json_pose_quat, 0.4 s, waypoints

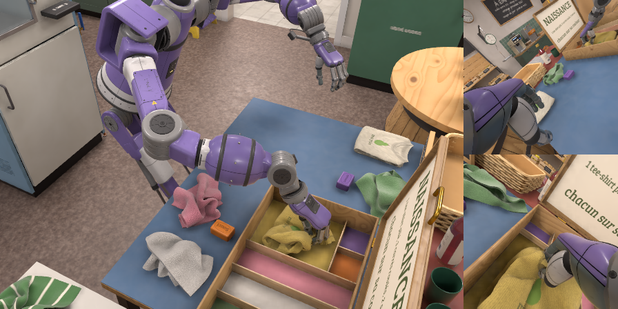R 649 -314 832, -7 0 -100, 100 0 -7, 0, tips 11 50 120, 21 58 125, 3 61 126, -12 54 122. L 521 199 960, 14 -8 -99, -86 49 -16, 46, tips 15 -16 124, 21 -77 126, 4 -78 125, -13 -78 122. Base. Camera 765 -1006 1699, -33 67 -66, 89 45 0
{"right": {"position": [0.649, -0.314, 0.832], "rotation": [0.026, -0.707, -0.706, 0.025], "gripper": 0.000, "thumb": [0.011, 0.050, 0.120], "index": [0.021, 0.058, 0.125], "middle": [0.003, 0.061, 0.126], "ring": [-0.012, 0.054, 0.122]}, "left": {"position": [0.521, 0.199, 0.960], "rotation": [0.041, -0.500, 0.862, -0.072], "gripper": 0.046, "thumb": [0.015, -0.016, 0.124], "index": [0.021, -0.077, 0.126], "middle": [0.004, -0.078, 0.125], "ring": [-0.013, -0.078, 0.122]}, "base": [0.000, 0.000, 0.000]}

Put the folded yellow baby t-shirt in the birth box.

{"right": {"position": [0.651, -0.312, 0.827], "rotation": [0.026, -0.707, -0.706, 0.026], "thumb": [0.020, 0.077, 0.102], "index": [0.020, 0.033, 0.113], "middle": [0.005, 0.045, 0.118], "ring": [-0.012, 0.052, 0.122]}, "left": {"gripper": 0.047, "middle": [0.004, -0.077, 0.125], "ring": [-0.013, -0.078, 0.121]}}
